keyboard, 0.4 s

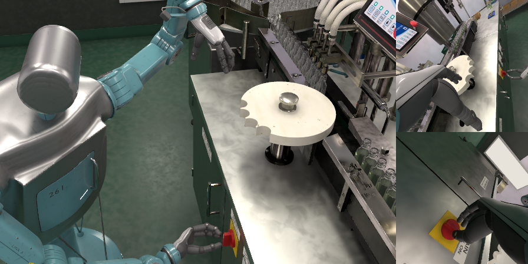R 68 1089 816, 100 -1 1, -1 0 100, 20, tips 15 30 125, 21 65 125, 4 64 125. L 41 645 1114, 0 100 0, -83 0 56, 96, tips 15 12 123, 21 -106 124, 4 -106 125. Camera 1690, 1 63 78, 100 -1 0

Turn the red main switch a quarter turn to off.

R> d19 f1 w4 x15 thumb 0 5 0 index 0 -6 0 middle 0 -6 0
